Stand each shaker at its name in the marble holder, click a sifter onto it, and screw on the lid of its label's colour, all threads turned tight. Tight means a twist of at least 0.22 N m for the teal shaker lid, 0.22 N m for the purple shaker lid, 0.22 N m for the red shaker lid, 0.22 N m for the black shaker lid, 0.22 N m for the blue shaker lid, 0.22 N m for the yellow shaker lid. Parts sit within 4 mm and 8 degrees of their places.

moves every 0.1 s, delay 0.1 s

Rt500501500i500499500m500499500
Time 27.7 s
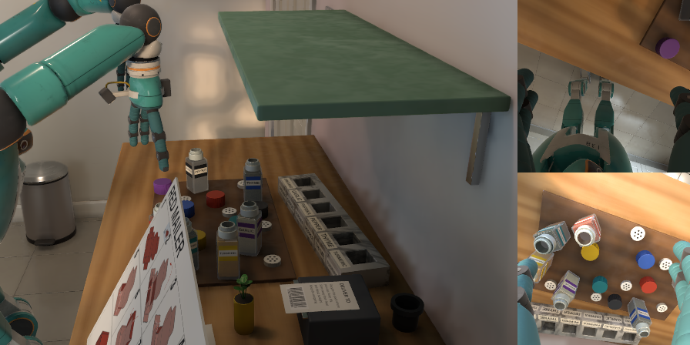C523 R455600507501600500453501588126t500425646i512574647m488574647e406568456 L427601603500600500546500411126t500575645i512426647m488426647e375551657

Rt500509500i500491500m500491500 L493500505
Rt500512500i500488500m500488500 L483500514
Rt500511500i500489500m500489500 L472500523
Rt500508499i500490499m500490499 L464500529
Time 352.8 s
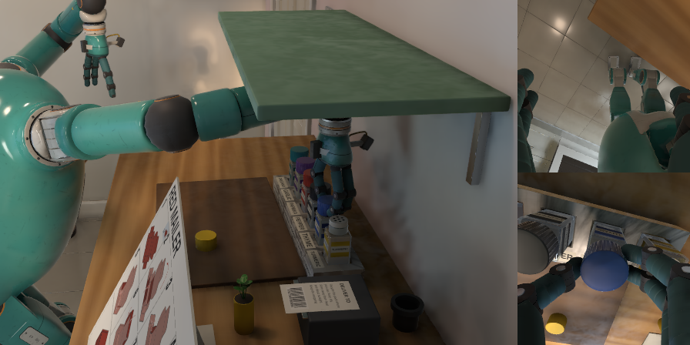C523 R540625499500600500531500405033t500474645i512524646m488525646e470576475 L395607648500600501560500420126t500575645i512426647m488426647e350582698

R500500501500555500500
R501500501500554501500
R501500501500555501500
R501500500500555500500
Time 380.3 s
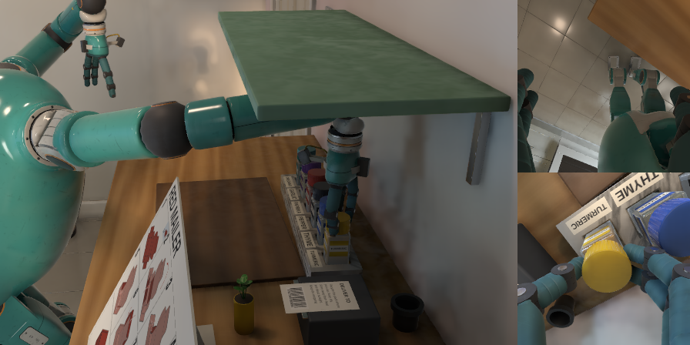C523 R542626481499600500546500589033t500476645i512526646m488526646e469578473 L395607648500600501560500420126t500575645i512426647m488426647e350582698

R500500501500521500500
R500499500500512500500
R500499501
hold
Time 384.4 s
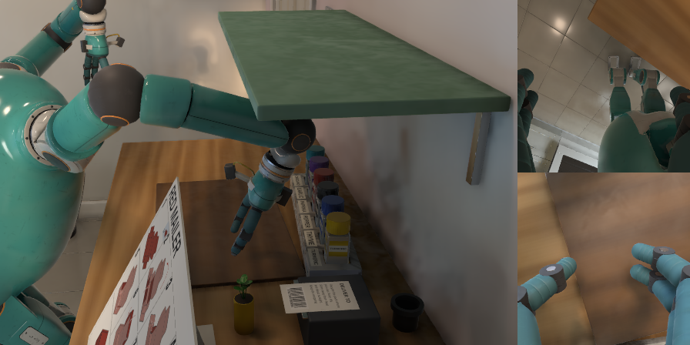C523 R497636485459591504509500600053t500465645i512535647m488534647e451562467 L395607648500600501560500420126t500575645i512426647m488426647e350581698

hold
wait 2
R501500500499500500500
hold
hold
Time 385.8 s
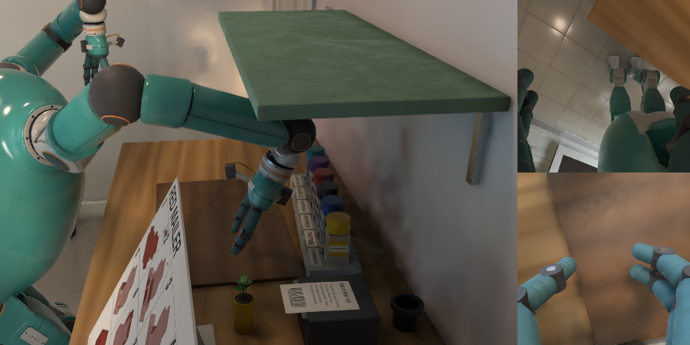C523 R497636485459591503509500600053t500465645i512535647m488534647e452562467 L395607648500600501560500420126t500575645i512426647m488426647e350581698

done
